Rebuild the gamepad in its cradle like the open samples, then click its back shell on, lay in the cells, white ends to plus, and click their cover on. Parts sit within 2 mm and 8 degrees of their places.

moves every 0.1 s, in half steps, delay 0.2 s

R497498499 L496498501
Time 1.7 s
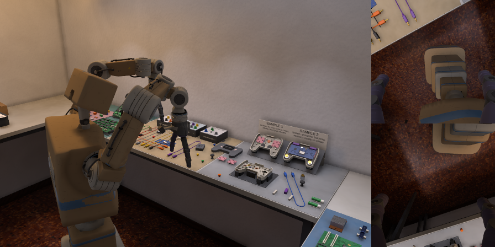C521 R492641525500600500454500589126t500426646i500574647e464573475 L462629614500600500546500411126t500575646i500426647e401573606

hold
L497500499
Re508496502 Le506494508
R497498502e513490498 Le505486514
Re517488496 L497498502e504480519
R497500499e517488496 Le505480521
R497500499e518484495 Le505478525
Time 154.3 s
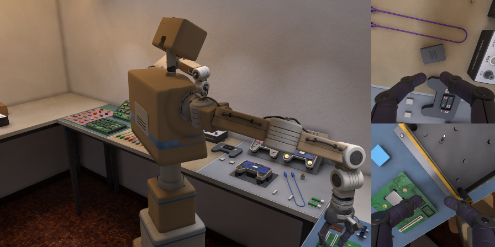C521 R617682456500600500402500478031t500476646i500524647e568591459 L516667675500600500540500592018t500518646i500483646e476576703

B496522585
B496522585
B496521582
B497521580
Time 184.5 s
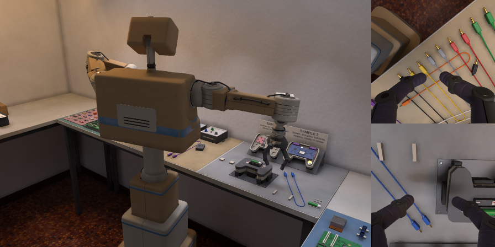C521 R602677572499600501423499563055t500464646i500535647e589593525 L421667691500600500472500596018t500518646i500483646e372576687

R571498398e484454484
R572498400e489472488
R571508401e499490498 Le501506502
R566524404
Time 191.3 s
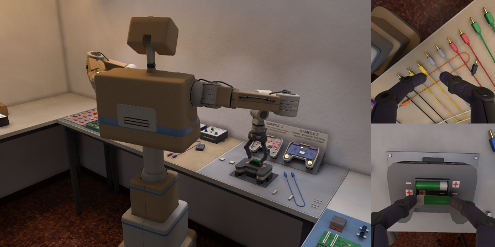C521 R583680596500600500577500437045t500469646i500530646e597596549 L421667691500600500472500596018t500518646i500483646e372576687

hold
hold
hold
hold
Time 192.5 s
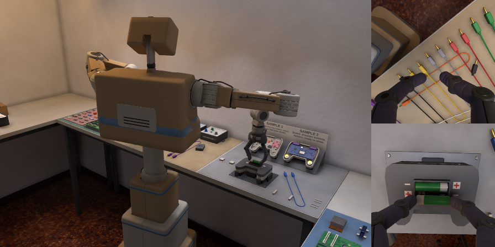C521 R583681596500600500577500437045t500469646i500530646e597597549 L421667691500600500472500596018t500518646i500483646e372576687

R499502498
hold
hold
Rt500502500i500497500
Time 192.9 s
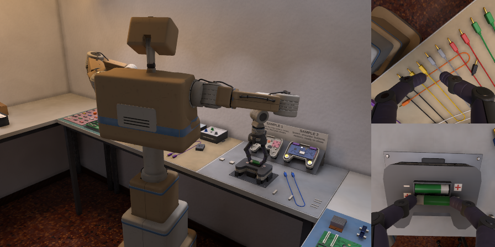C521 R583683596500600500577500437045t500468646i500530647e597597549 L421667691500600500472500596018t500518646i500483646e372576687

Rt500499500i500499500
Rt500498500i500502500
Rt500497500i500503500
Ri500503500
hold
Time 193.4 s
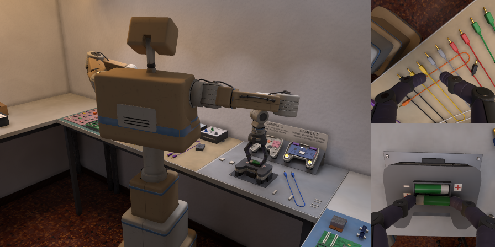C521 R583683596500600500577500437049t500466646i500532647e597597549 L421667691500600500472500596018t500518646i500483646e372576687

Ri500502500
hold
R496490498
R496476498
R504474492
R519482482
R528494474
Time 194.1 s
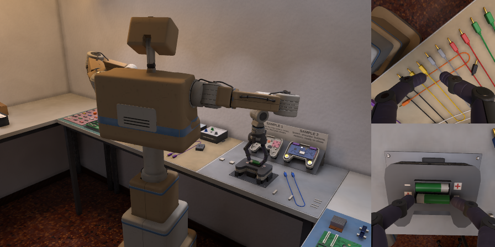C521 R583681596500600500577500437053t500465646i500534647e597597549 L421667691500600500472500596018t500518646i500483646e372576687

R530498470
R522500475
R511504488
R501508497
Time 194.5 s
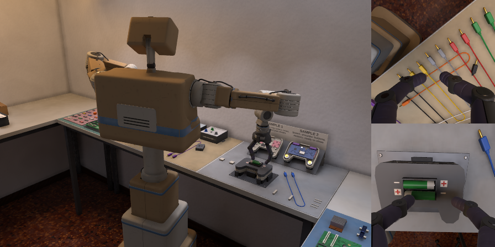C521 R588679592500600500577500437053t500465646i500535647e596595543 L421667691500600500472500596018t500518646i500483646e372576687

R497510499
R499512498
R499512498
R498512497t500499501
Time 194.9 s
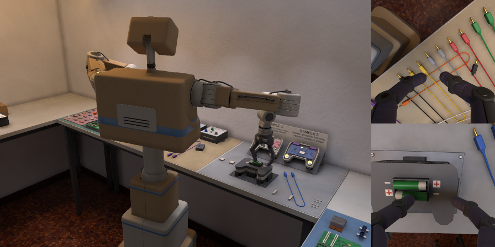C521 R589681591500600500577500437053t500465646i500535647e595594542 L421667691500600500472500596018t500518646i500483646e372576687

Rt500498501
hold
Rt500497502
Rt500496502
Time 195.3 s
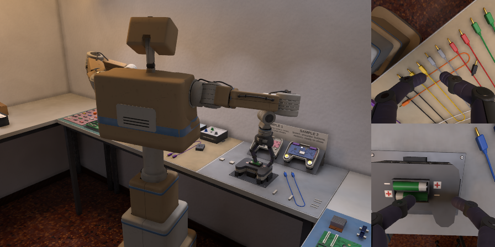C521 R589682591499600501577501437051t500467645i500535647e595594541 L421667691500600500472500596018t500518646i500483646e372576687

hold
Rt500495502
R499502498t500488501i500507500
R498486497t500486501
R485476513498498497500t500486500
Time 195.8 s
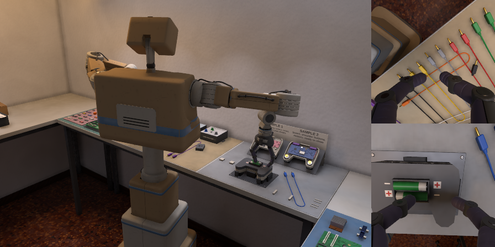C521 R589682591499600501577502437052t500466646i500535647e595594541 L421667691500600500472500596018t500518646i500483646e372576687

R463472538499496498500t500497500
R440478565500492500500t500503500e518502587
R426486584500490500500t500505500e516490622
R417490595499488498500e507474642
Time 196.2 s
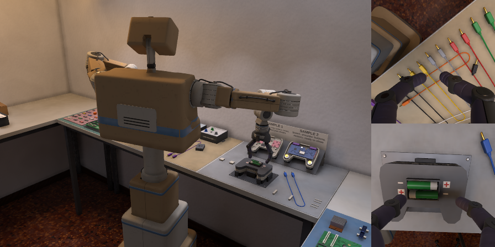C521 R585678596500600501578501438071t500453647i500541647e596595545 L421667691500600500472500596018t500518646i500483646e372576687

R413496596500488500500e493470650
R413496596500486500500e473456649
R413496596500484500500e458450647
R414496597500484500500e440454643
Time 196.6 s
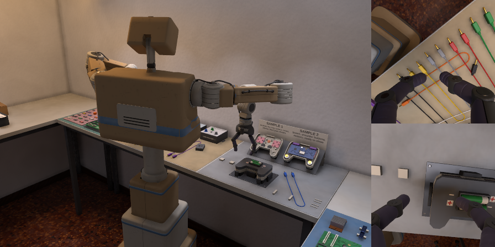C521 R568677615500600500583500445067t500457646i500541647e598591572 L421667691500600500472500596018t500518646i500483646e372576687

R416496596501484502500e434474620
R413496596501482502500
R413498593501482502500
R413496596501484502500
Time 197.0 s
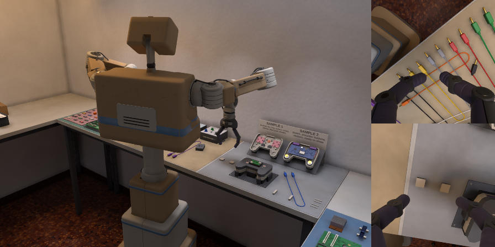C521 R551677636500600499589499455067t500457646i500541647e587582600 L421668691500600500472500596018t500518646i500483646e372576687

R414498595501484502500
R416506593503486501500
R419520591503486501500
R432538578503488501500
